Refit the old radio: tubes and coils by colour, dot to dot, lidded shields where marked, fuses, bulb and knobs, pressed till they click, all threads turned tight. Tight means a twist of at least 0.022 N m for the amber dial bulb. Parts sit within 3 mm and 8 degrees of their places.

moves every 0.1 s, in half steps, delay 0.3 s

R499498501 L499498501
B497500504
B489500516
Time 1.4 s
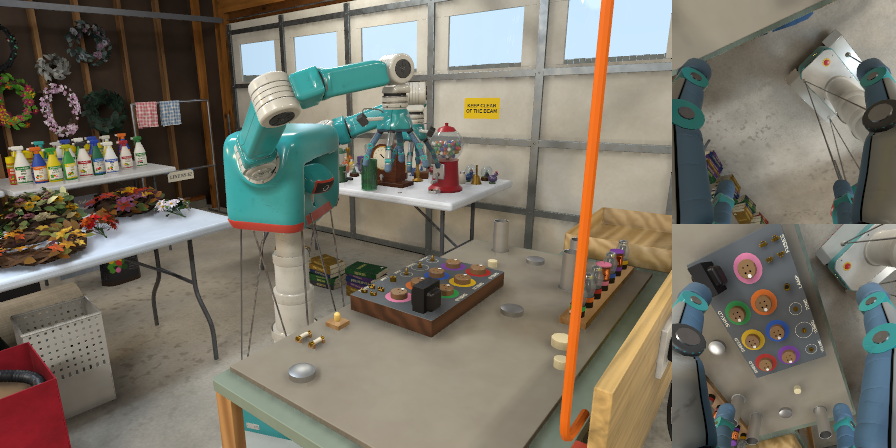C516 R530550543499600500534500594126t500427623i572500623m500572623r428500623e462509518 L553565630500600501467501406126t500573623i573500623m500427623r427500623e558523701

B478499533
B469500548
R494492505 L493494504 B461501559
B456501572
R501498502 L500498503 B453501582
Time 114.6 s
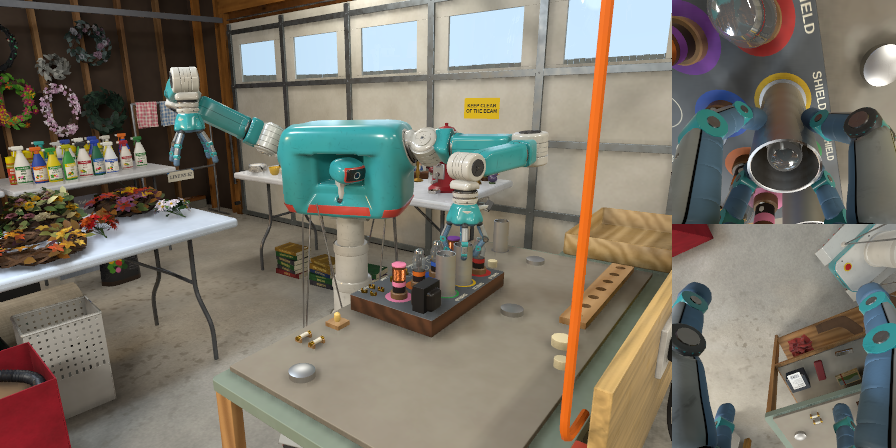C516 R392550597500600501593501463126t500427623i572500623m500572623r428500623e370509665 L571607540500600498598500479042t500527622i526500622m500472622r471500622e626549587

L501428503t500512500i513500500m500488500r489500500
L504408498
L526422476t500506500i507500500
L547458455501500498500
L562514440503500499500
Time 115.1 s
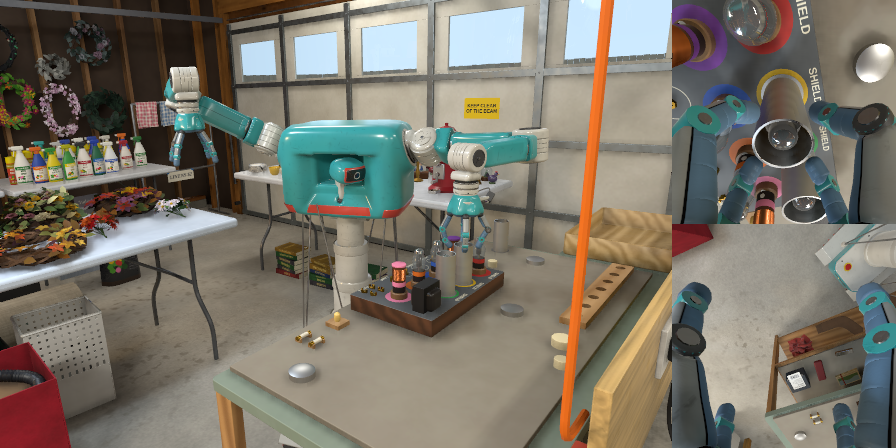C516 R393550597500600501593501463126t500427623i572500623m500572623r428500623e370509665 L571598540500600498598500479059t500536623i535500623m500464623r464500623e626546588

L567562436
L567588439
L562592443
L550594454501500498500
L536594468
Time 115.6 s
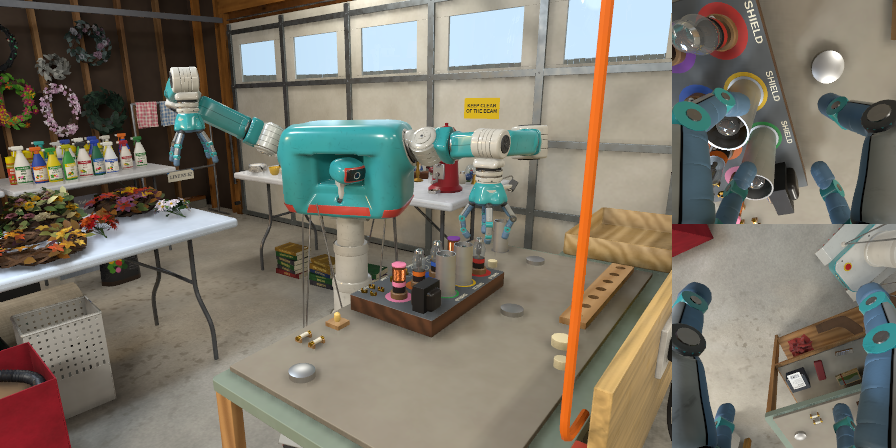C516 R392550597500600501593501463126t500427623i572500623m500572623r428500623e370509665 L583594528500600500598500479070t500542623i542500623m500458623r459500623e625546587

L520576485
L508548496
L502522501
hold
L499498502
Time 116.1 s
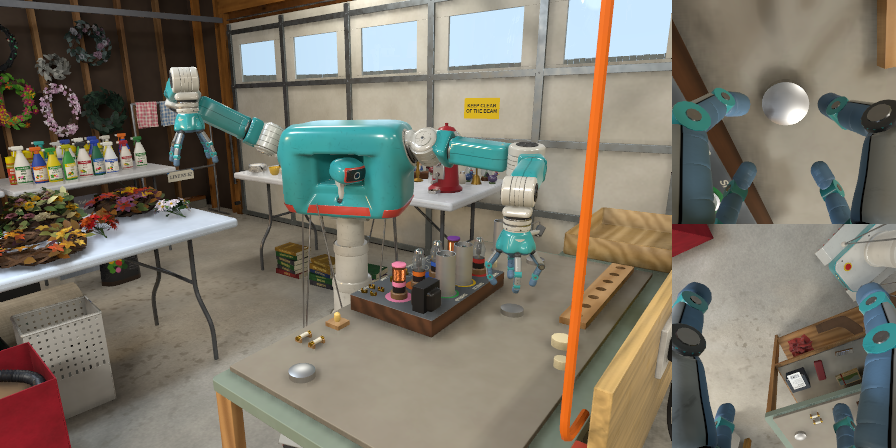C516 R393550597500600501593501463126t500427623i572500623m500572623r428500623e370509665 L595619517500600501598500479070t500542623i542500623m500458623r459500623e622558583

hold
L500498500t500496501i496500501m500504501r504500501
L500508500i495500501m500505501r505500501
L499520502t500495500i495500500r505500500
L501536503t500495500i495500500m500505500r505500500
L501544503t500495500i494500500m500505500r505500500
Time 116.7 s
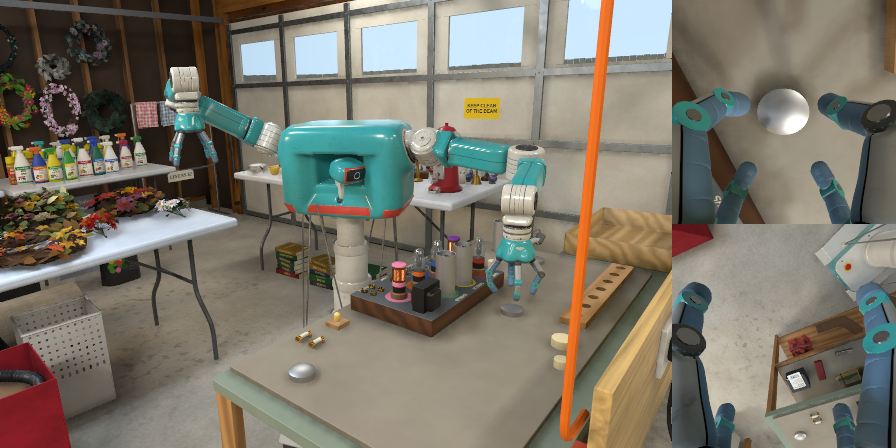C516 R393550597500600501593501463126t500427623i572500623m500572623r428500623e370509665 L595622517500600500598500479069t500541623i541500623m500459623r459500623e622559583

L501540503t500495500i495500500m500506500r505500500
L499526502t500495500i494500500m500506500r505500500
L500512500t500495500i494500500m500506500r505500500
Lt500497500i494500500m500506500r505500500
Lt500490497i485500495m500515495r515500495
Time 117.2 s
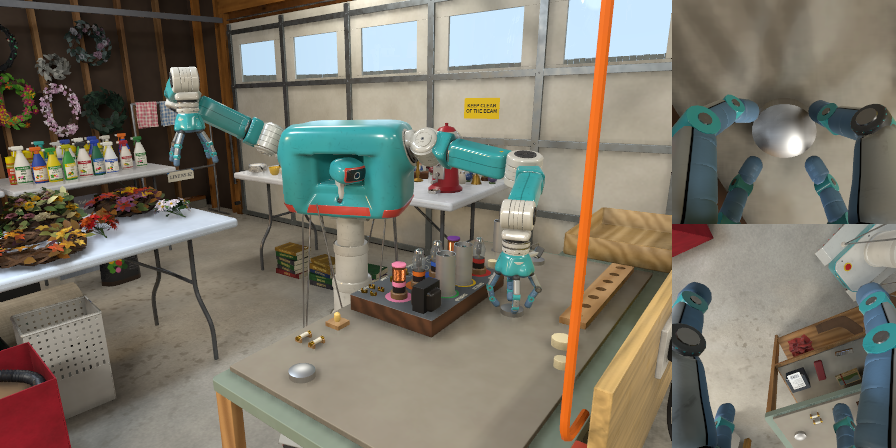C516 R393550597500600501593501463126t500427623i572500623m500572623r428500623e370509665 L594632517500600500598500479053t500533623i533500623m500466623r467500623e621564583

Lt500479491i471500486m500530486r529500486
L501498503t500472485i461500476m500539476r539500477
L501482503i462500477m500538477r538500478
L501460503r537500478
L498430503t500479489m500534479r534500480
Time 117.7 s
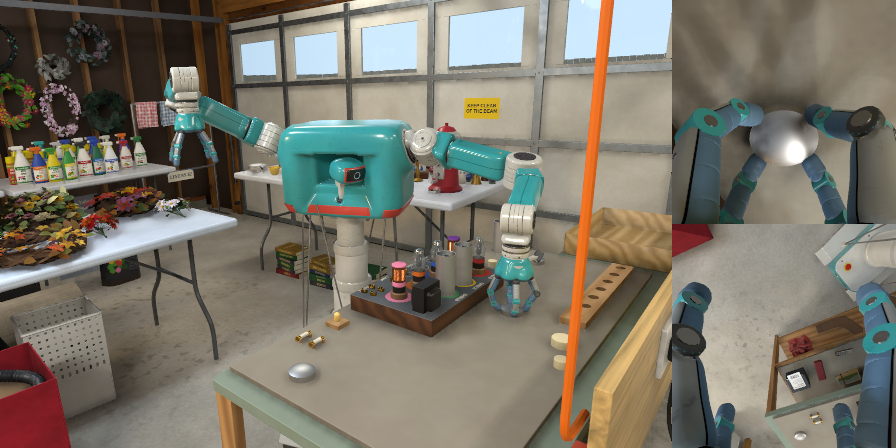C516 R393550597500600501593501463126t500427623i572500623m500572623r428500623e370509665 L594633517500600500598500479046t500529623i529500623m500470623r470500623e621564583

L494400506
L486382514
L474380524
L461394536
L452414547
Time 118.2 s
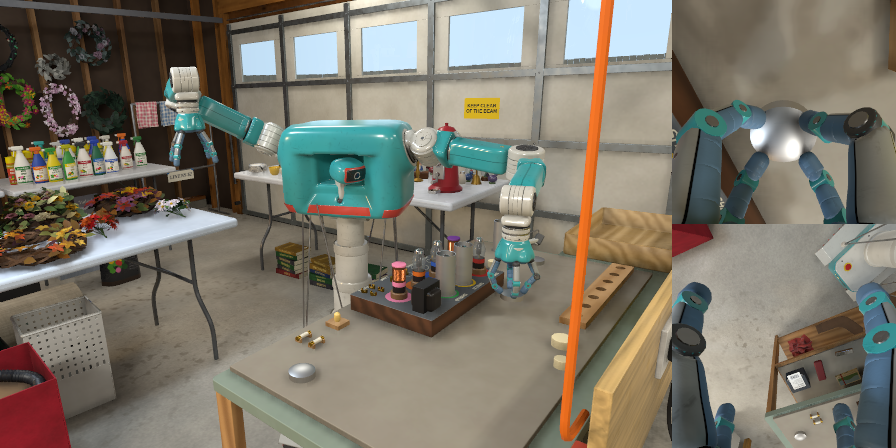C516 R393550597500600501593501463126t500427623i572500623m500572623r428500623e370509665 L594620517501600500598500479037t500524621i527500622m500474622r474500622e623558583

L450442549
L452468547
L445482553
L440486556
L450496546
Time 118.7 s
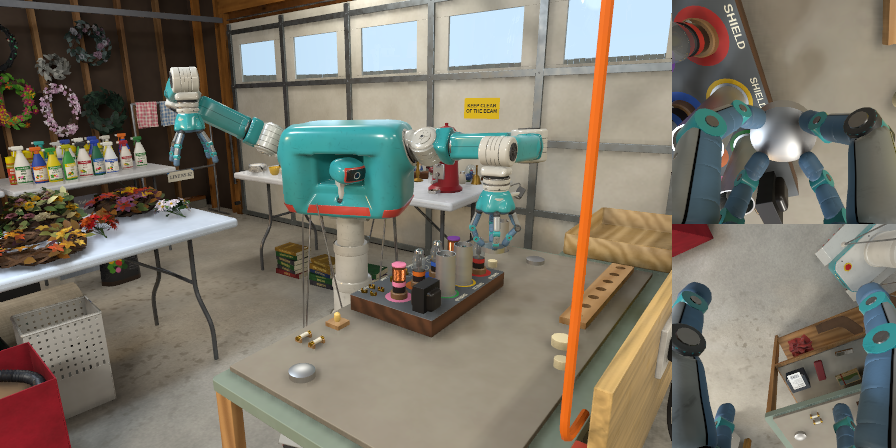C516 R392550597500600501593501463126t500427623i572500623m500572623r428500623e370509665 L583595527501600500598499479037t500524621i527500622m500474622r474500622e625547586

L467508531
L486508514
L497502505
hold
hold
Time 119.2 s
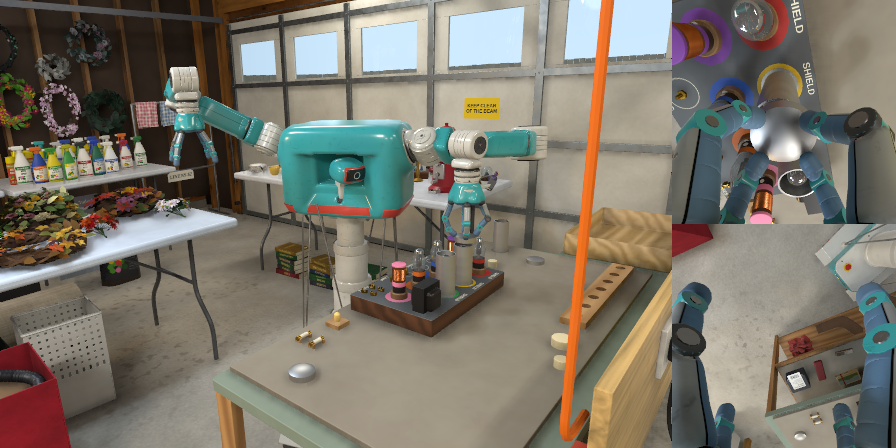C516 R392550597500600501593501463126t500427623i572500623m500572623r428500623e370509665 L571594539501600500598499479037t500524621i527500622m500474622r474500622e625546586

L500500500
L500502500
L502506501
L502510501
L502512501
L502510501
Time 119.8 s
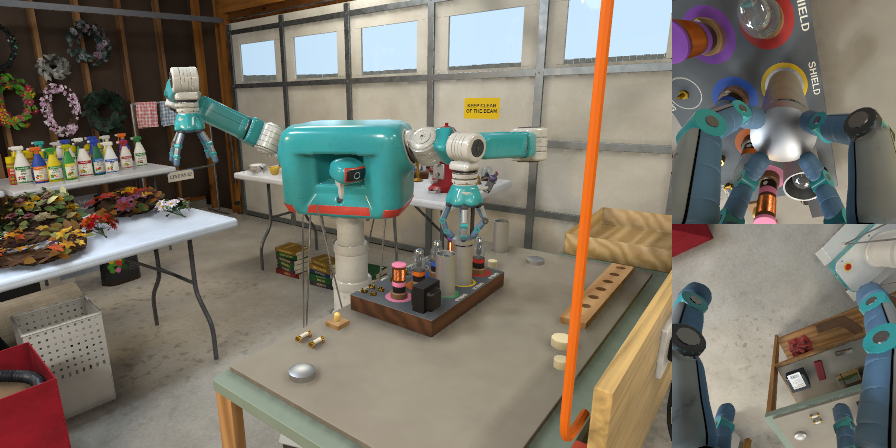C516 R393550597500600501593501463126t500427623i572500623m500572623r428500623e370509665 L570595539500600500598500479037t500524621i527500622m500474622r474500622e625546586

hold
L502510501
hold
hold
hold
hold
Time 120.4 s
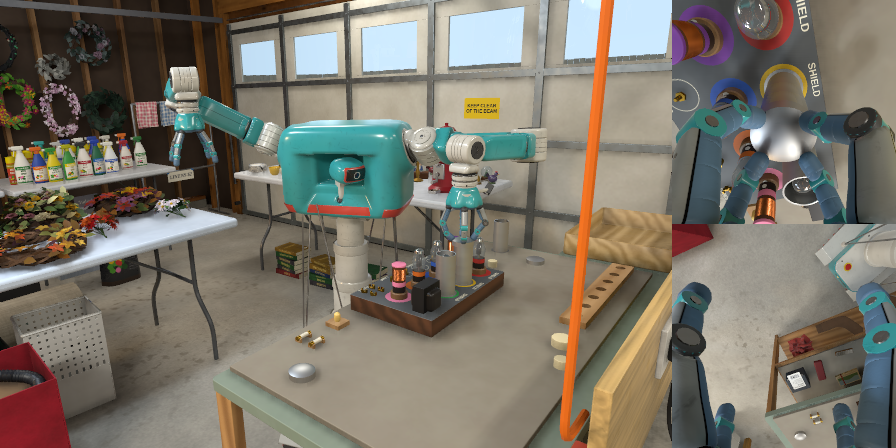C516 R392550597500600501593501463126t500427623i572500623m500572623r428500623e370509665 L570596539501600500598499479037t500524621i527500622m500474622r474500622e625547586

L502508501
L500506500
L501504503
L502502504
hold
L502500501499498502500
L502498501
L504500501
L503498499
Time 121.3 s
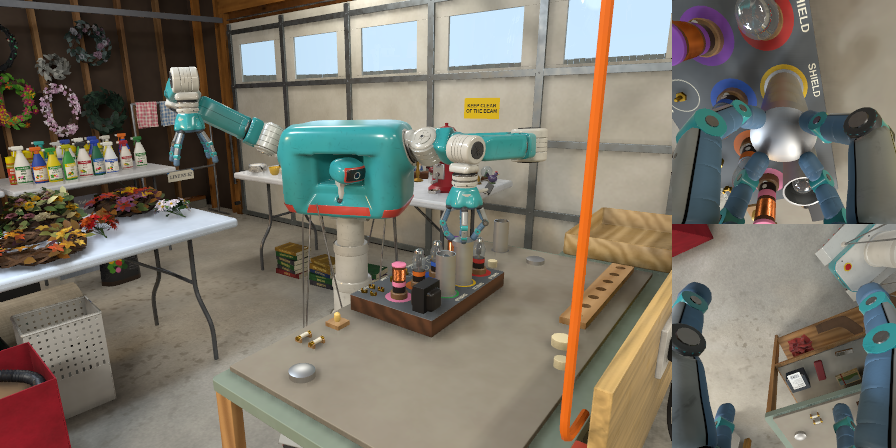C516 R392550597500600501593501463126t500427623i572500623m500572623r428500623e370509665 L570596539501600500598499479037t500524621i527500622m500474622r474500622e625547586

L498496499
L497498498
L498502499
L499504502
L501506503
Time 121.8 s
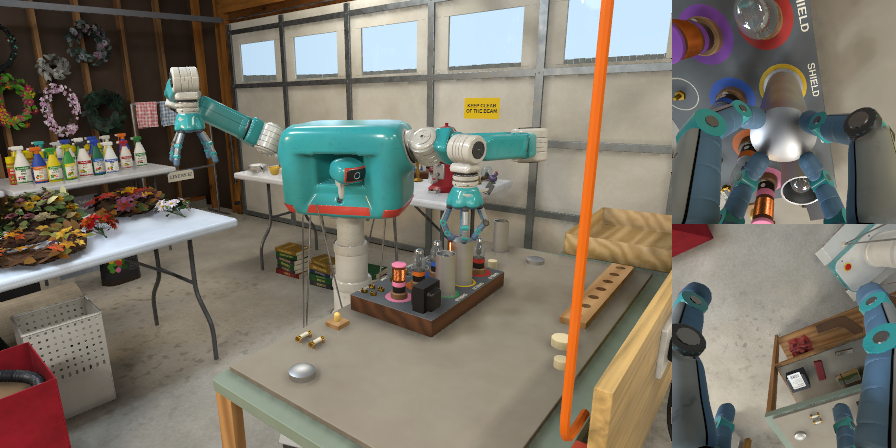C516 R393550597500600501593501463126t500427623i572500623m500572623r428500623e370509665 L570596539500600500598500480037t500524621i527500622m500474622r474500622e625547586

L502506501
L501504503
L498502503
hold
L498500503
L498498506
L498500506
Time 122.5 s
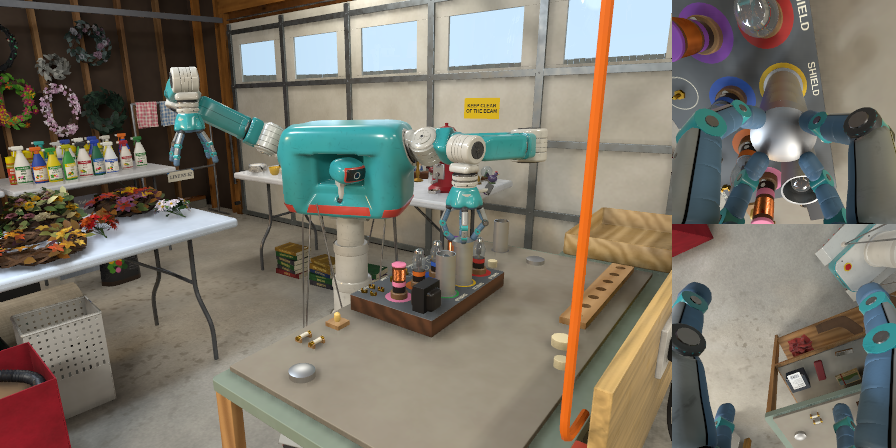C516 R393550597500600501593501463126t500427623i572500623m500572623r428500623e370509665 L570596539501600500598499480037t500524621i527500622m500474622r474500622e625547586

L502498504
L502498504
hold
L502502501
L502504501
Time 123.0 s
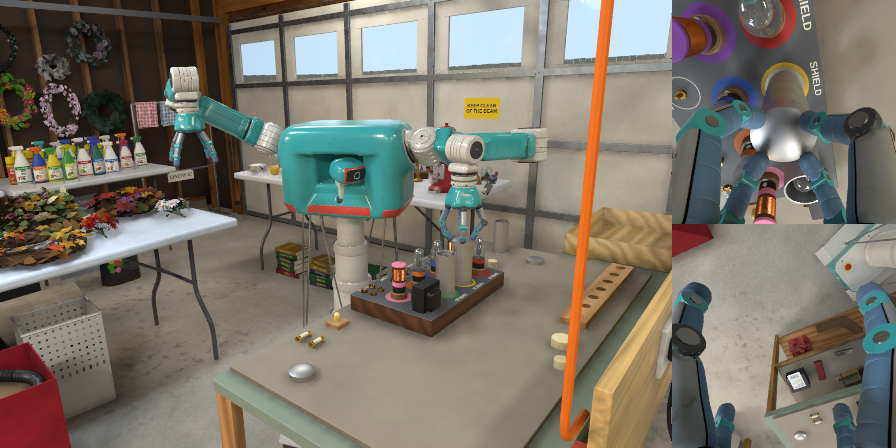C516 R392550597500600501593501463126t500427623i572500623m500572623r428500623e370509665 L570596540500600500598499480037t500524621i527500622m500474622r474500622e625547586

hold
L500504500
L502502501
L504500501
hold
L503498502
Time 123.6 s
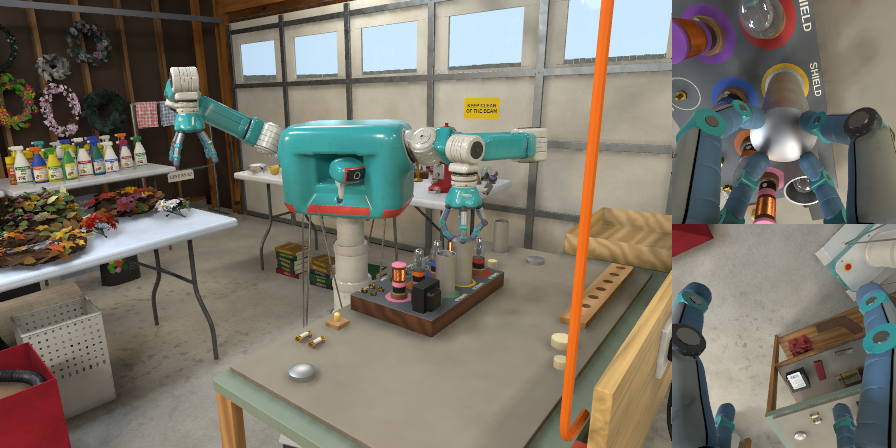C516 R392550597500600501593501463126t500427623i572500623m500572623r428500623e370509665 L570596540501600500598499480037t500524621i527500622m500474622r474500622e625547586

L504498501
L503502499
hold
L499504502
hold
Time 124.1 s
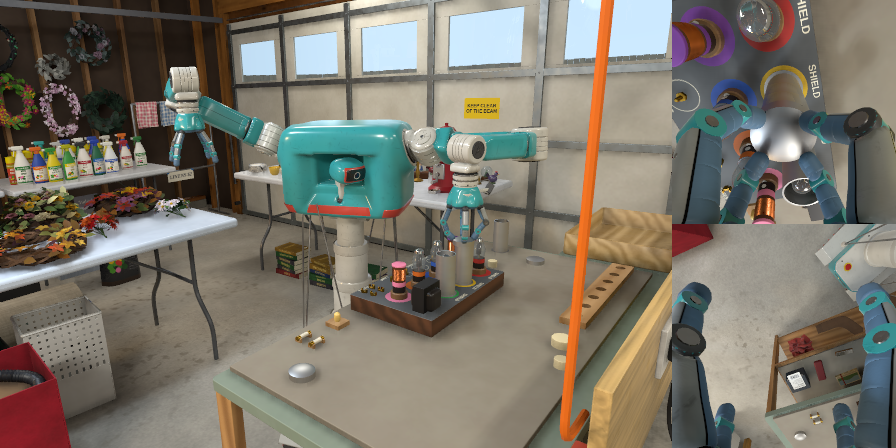C516 R392550597500600501593501463126t500427623i572500623m500572623r428500623e370509665 L571596540500600500598500480037t500524621i527500622m500474622r474500622e626546587

L501502498
L502500497
hold
L501498498
L501498498
L499500497
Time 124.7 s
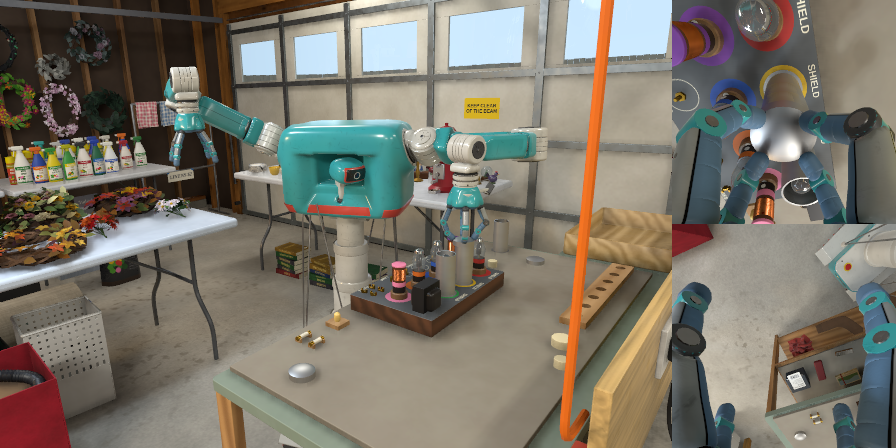C516 R392550597500600501593501463126t500427623i572500623m500572623r428500623e370509665 L571596539501600500598499480037t500524621i527500622m500474622r474500622e625546587

L498498496
L498498499
L502500501
L502504501
L502504501
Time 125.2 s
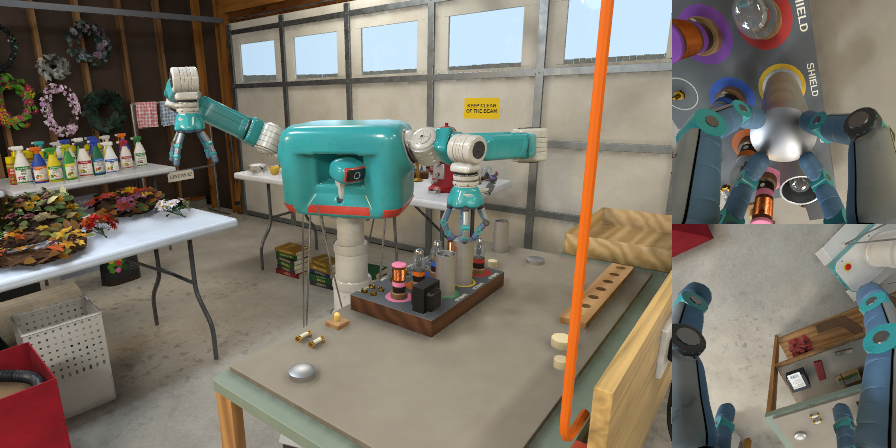C516 R392550597500600501593501463126t500427623i572500623m500572623r428500623e370509665 L570596539500600500598500480037t500524621i527500622m500474622r474500622e625547586

L502504501
hold
L499500497
L498500496
L498500499
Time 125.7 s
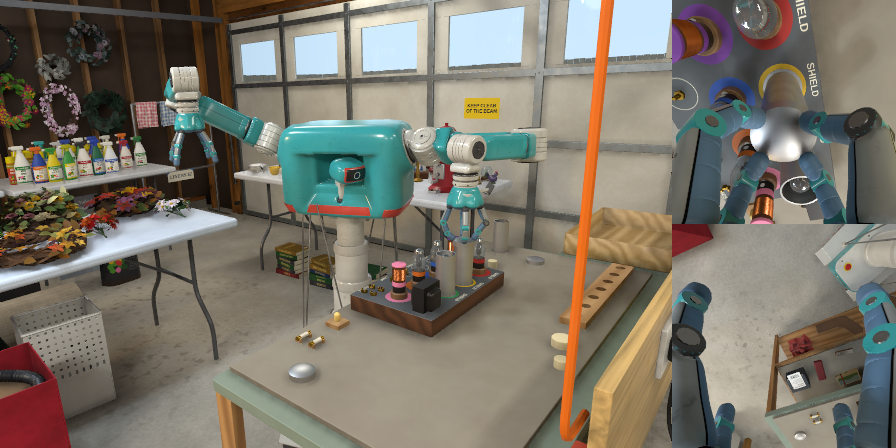C516 R392550597500600501593501463126t500427623i572500623m500572623r428500623e370509665 L570596539500600500598500480037t500524621i527500622m500474622r474500622e625547586

L497498501
hold
L499502502
L499504502
L500504500
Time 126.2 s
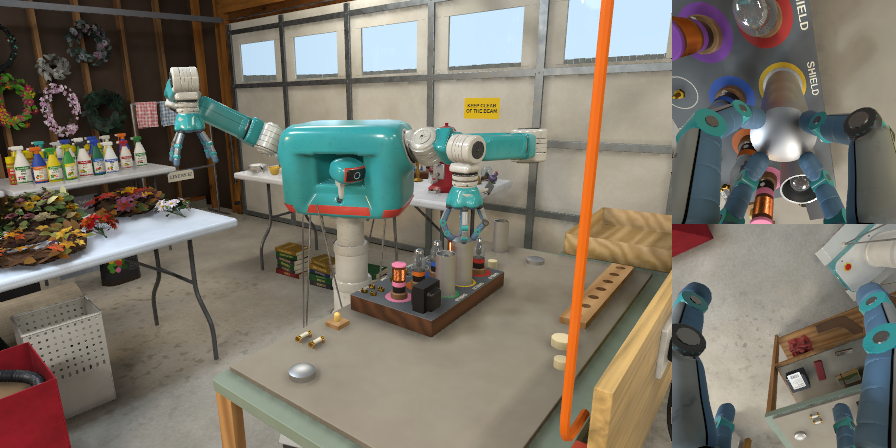C516 R393550597500600501593501463126t500427623i572500623m500572623r428500623e370509665 L570596539501600500598499480037t500524621i527500622m500474622r474500622e625547586

hold
L498502499
L497500501
hold
L497498501
L498496503
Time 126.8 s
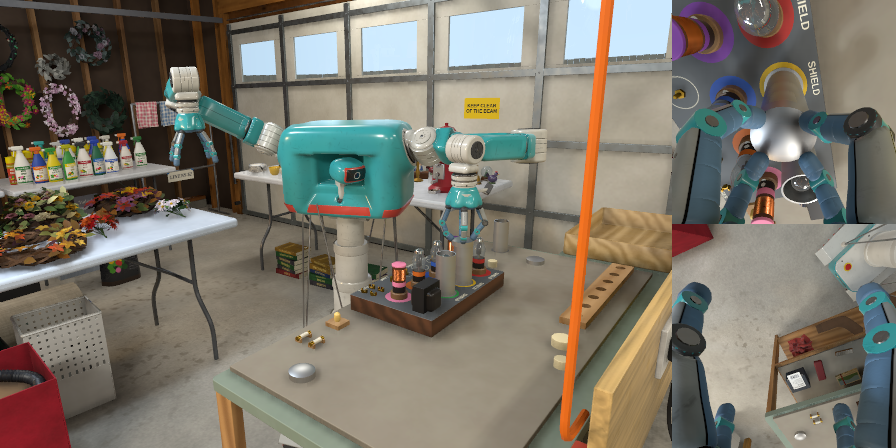C516 R393550597500600501593501463126t500427623i572500623m500572623r428500623e370509665 L570596539501600500598499480037t500524621i527500622m500474622r474500622e625547585

L501500503
L502502501
L503506499
hold
L502508501
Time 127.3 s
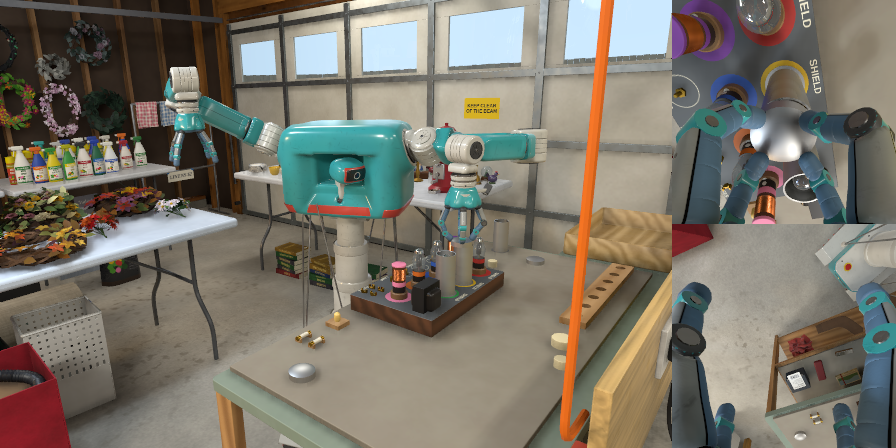C516 R392550597500600501593501463126t500427623i572500623m500572623r428500623e370509665 L569596539500600500598500480037t500524621i527500622m500474622r474500622e625547586

hold
L504504505
L503504502
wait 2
L503506502
hold
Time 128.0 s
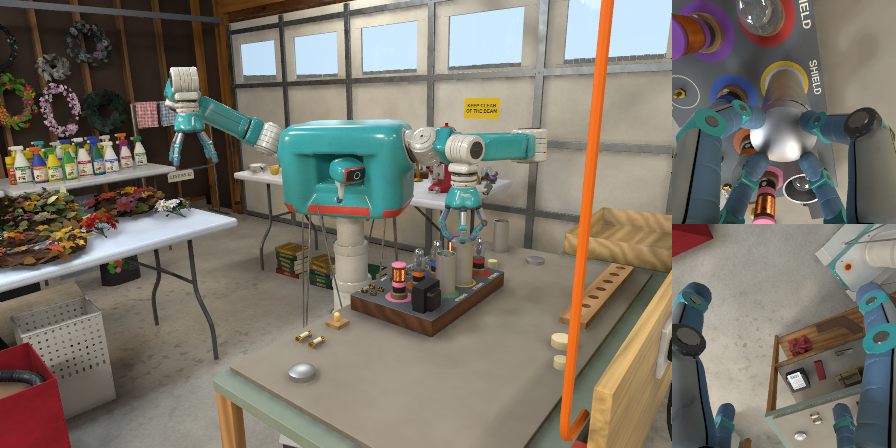C516 R392550597500600501593501463126t500427623i572500623m500572623r428500623e370509665 L569596539500600500598500480037t500524621i527500622m500474622r474500622e625547586

L502504504
L504502508
hold
L504500508
L506500506
L502500504
L502498504
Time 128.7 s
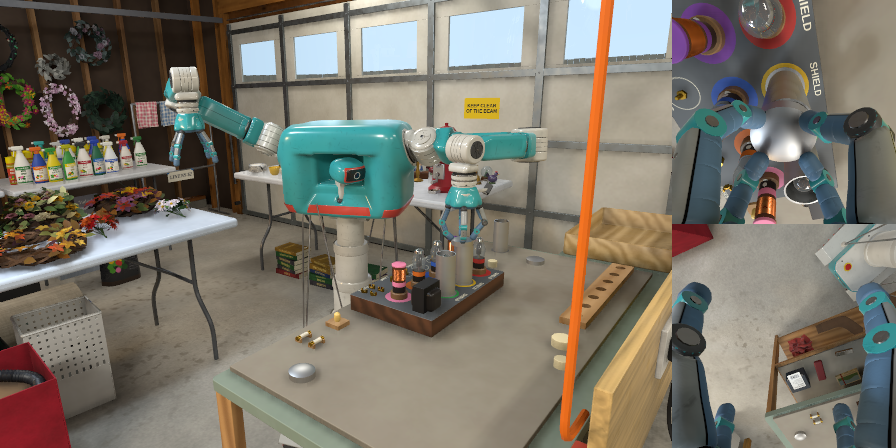C516 R392550597500600501593501463126t500427623i572500623m500572623r428500623e370509665 L570596540500600499598500480037t500524621i527500622m500474622r474500622e625547586

L503498502
L502502501
L500504500
hold
hold
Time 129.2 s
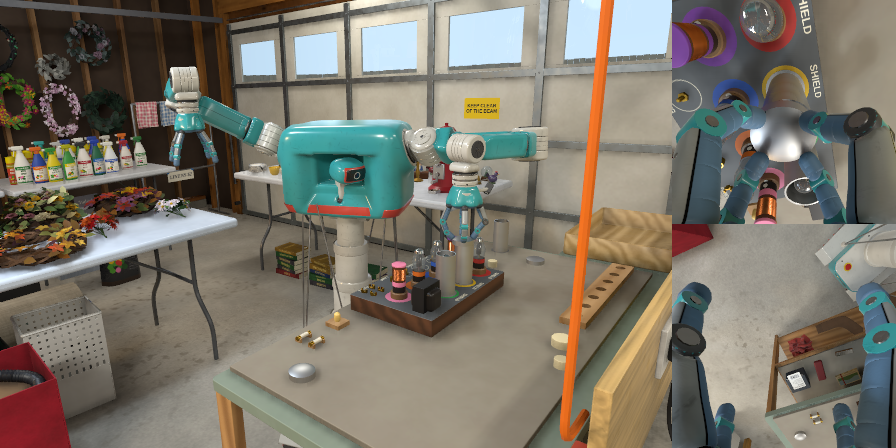C516 R392550597500600501593501463126t500427623i572500623m500572623r428500623e370509665 L570596540500600499598500480037t500524621i527500622m500474622r474500622e626546587

hold
L505500503
L504500501
hold
L504498501
L502500501
L502502501
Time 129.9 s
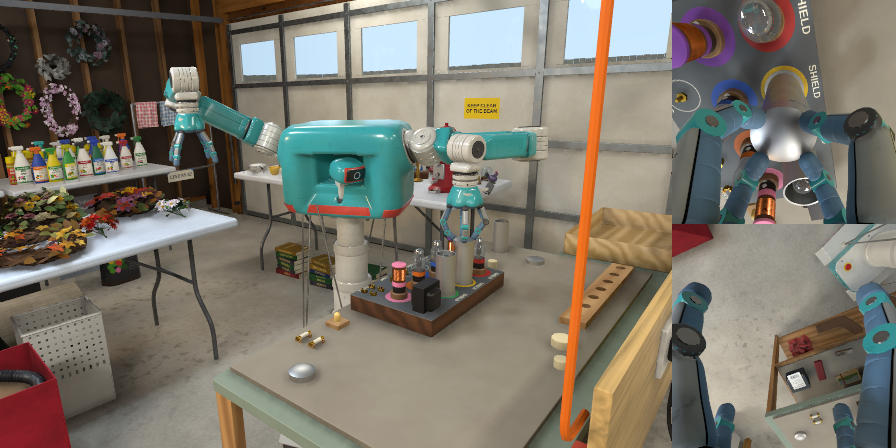C516 R392550597500600501593501463126t500427623i572500623m500572623r428500623e370509665 L571596540500600499598500480037t500524621i527500622m500474622r474500622e626546587

L500504500
hold
L502504501
L503500499
hold
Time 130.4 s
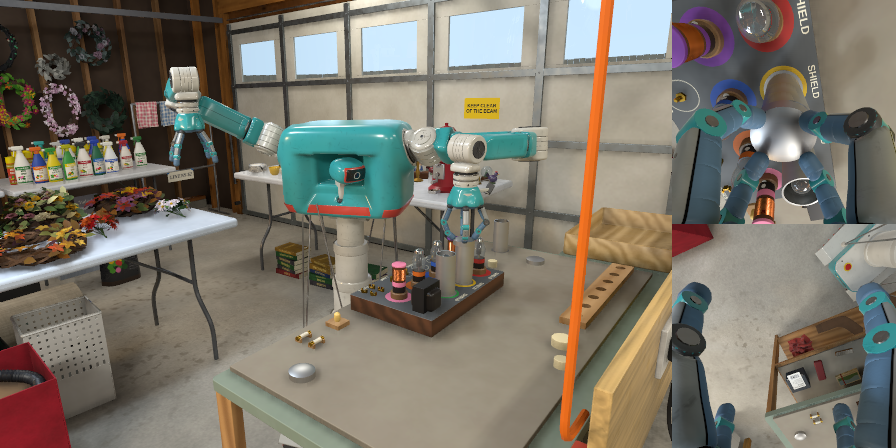C516 R392550597500600501593501463126t500427623i572500623m500572623r428500623e370509665 L571596540500600499598500480037t500524621i527500622m500474622r474500622e626546587

L501500498
L499498497
L501498496
L499502497
hold
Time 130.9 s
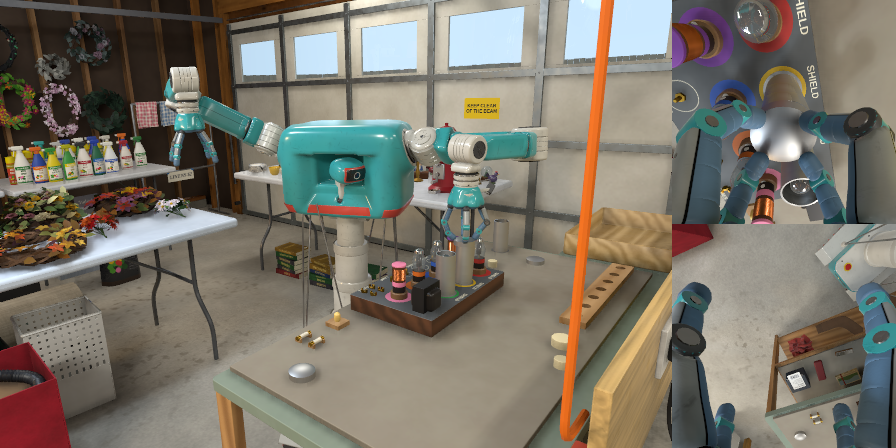C516 R392550597500600501593501463126t500427623i572500623m500572623r428500623e370509665 L571596539500600500598500480037t500524621i527500622m500474622r474500622e626546587

L501504503
hold
L502500497
L502500494
hold
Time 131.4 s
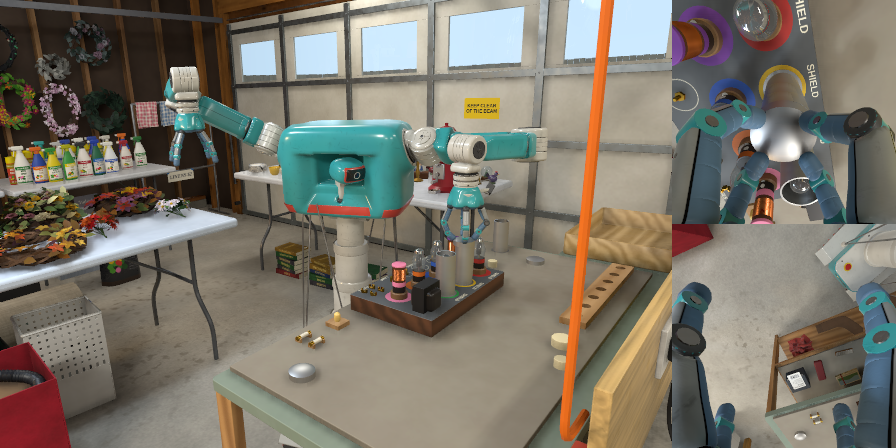C516 R392550597500600501593501463126t500427623i572500623m500572623r428500623e370509665 L571596539500600500598500480037t500524621i527500622m500474622r474500622e625547586

L498498499
hold
hold
L498496499
L497498501
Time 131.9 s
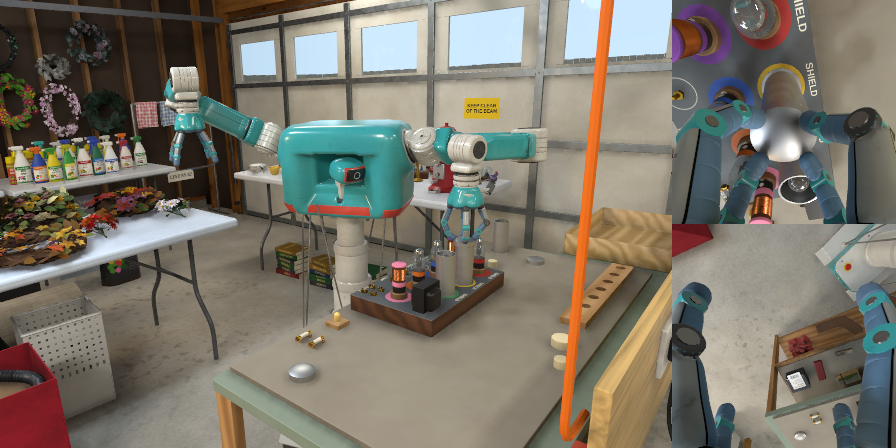C516 R393550597500600501593501463126t500427623i572500623m500572623r428500623e370509665 L571596538500600500598500480037t500524621i527500622m500474622r474500622e625547586

L499502502
L501504503
L501504503
L502506501
L502508501
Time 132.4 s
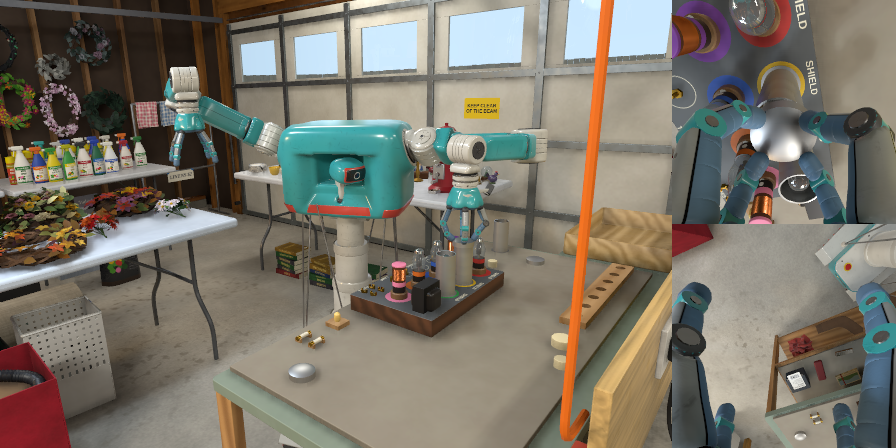C516 R392550597500600501593501463126t500427623i572500623m500572623r428500623e370509665 L570596538500600500598500480037t500524621i527500622m500474622r474500622e625547586

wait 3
L502506501499502504500
L502506501500502507500
L502508501500500507500
hold
L499506502499500504500
hold
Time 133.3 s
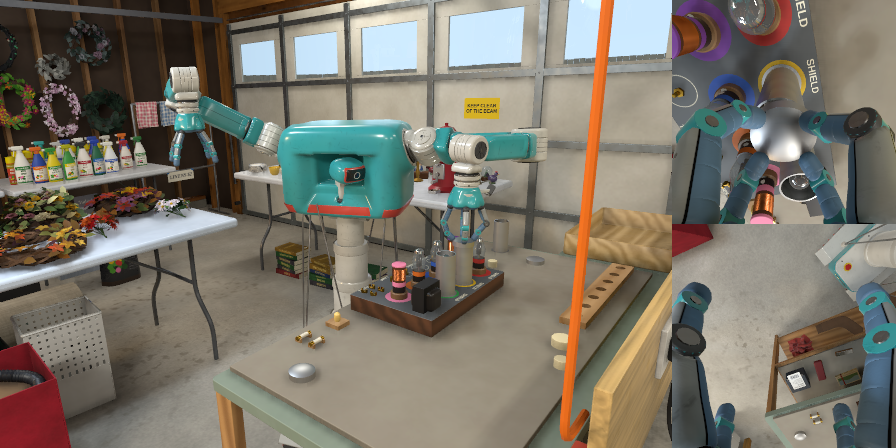C516 R392550597500600501593501463126t500427623i572500623m500572623r428500623e370509665 L570596538498600500598502480037t500524621i527500622m500474622r474500622e625547586

hold
L499506502
L499504502
hold
L503506507
L507506512
L506504509
L502502504
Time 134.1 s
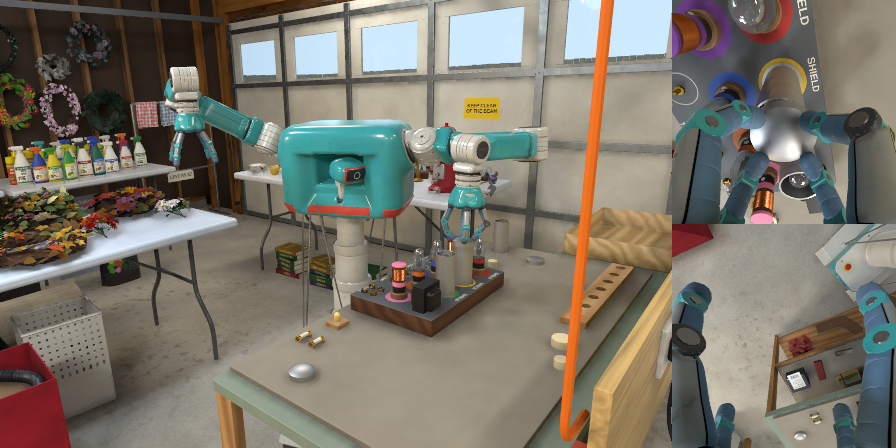C516 R393550597500600501593501463126t500427623i572500623m500572623r428500623e370509665 L570596538496600499598504480037t500524621i527500622m500474622r474500622e626546587

L502502501
L502500501
L501500498
hold
L498496499
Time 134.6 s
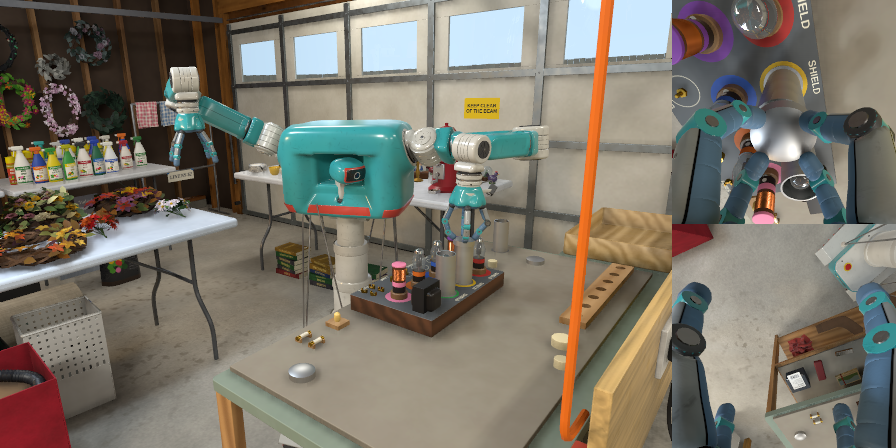C516 R392550597500600501593501463126t500427623i572500623m500572623r428500623e370509665 L571596539496600499598504480037t500524621i527500622m500474622r474500622e627545588

L497498498
L498500499
L500502500
L501504503
hold
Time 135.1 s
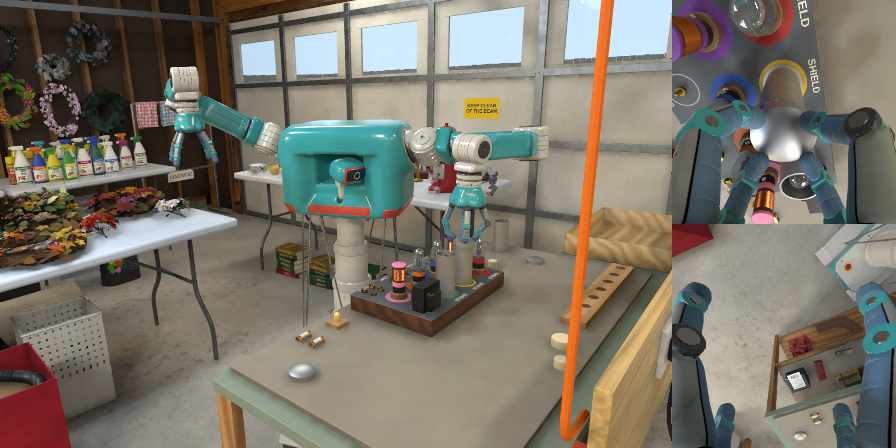C516 R393550597500600501593501463126t500427623i572500623m500572623r428500623e370509665 L571596538495600499598504480037t500524621i527500622m500474622r474500622e626546588

L502506501
L500502500
hold
L497502501
L497498501
L496498499
hold
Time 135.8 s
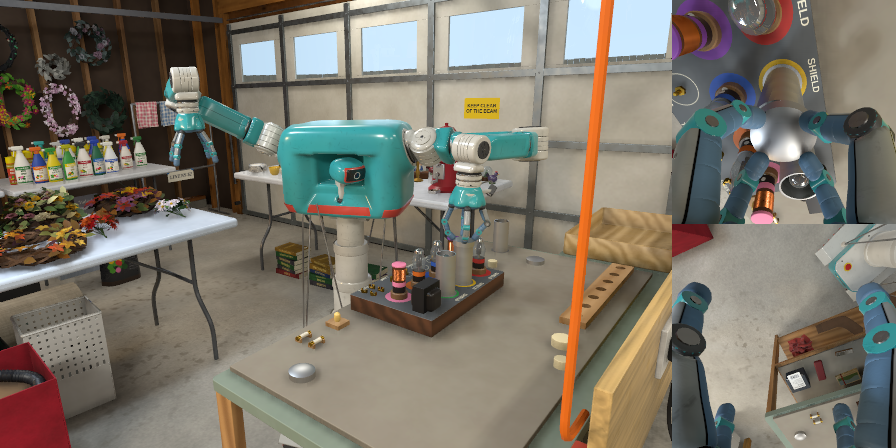C516 R392550597500600501593501463126t500427623i572500623m500572623r428500623e370509665 L571596538496600499598504480037t500524621i527500622m500474622r474500622e626546588

L498496503
L497498505
L498500503
L500504500
L500506500
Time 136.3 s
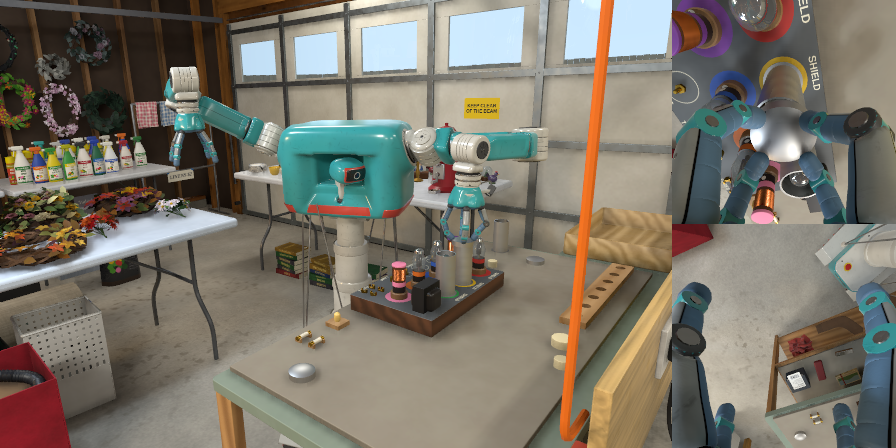C516 R392550597500600501593501463126t500427623i572500623m500572623r428500623e370509665 L570596538495600499598504480037t500524621i527500622m500474622r474500622e626546587

hold
L502506501
hold
hold
L504498505
L507492507
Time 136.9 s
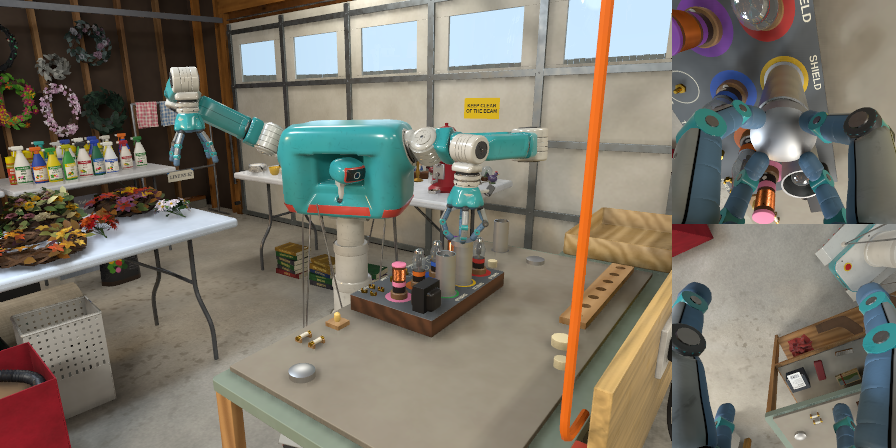C516 R392550597500600501593501463126t500427623i572500623m500572623r428500623e370509665 L570596538496600499598504480037t500524621i527500622m500474622r474500622e626547587

L506490506
hold
hold
hold
L502498501503500495500
L502500501505500489500
